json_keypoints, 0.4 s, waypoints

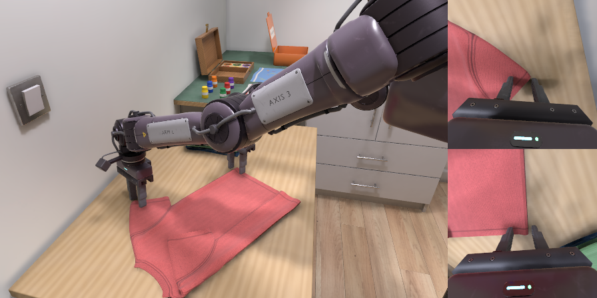R 556 36 21, -4 5 -100, 100 4 -4, 39. L 634 351 19, -4 8 -100, 100 5 -4, 39. Base. Camera -60 641 595, 64 -58 -51, -67 -74 -1
{"right": {"points": [560.2, 29.8, 140.7, 526.1, 34.6, 22.0, 585.0, 37.1, 19.8]}, "left": {"points": [638.8, 340.4, 138.5, 663.3, 351.9, 17.9, 604.6, 349.1, 20.1]}, "base": [0.0, 0.0, 0.000]}

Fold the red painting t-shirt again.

{"right": {"points": [559.8, 30.0, 136.5, 525.7, 34.7, 17.8, 584.6, 37.3, 15.6]}, "left": {"points": [638.9, 341.1, 133.7, 663.4, 352.6, 13.2, 604.6, 349.8, 15.4]}}
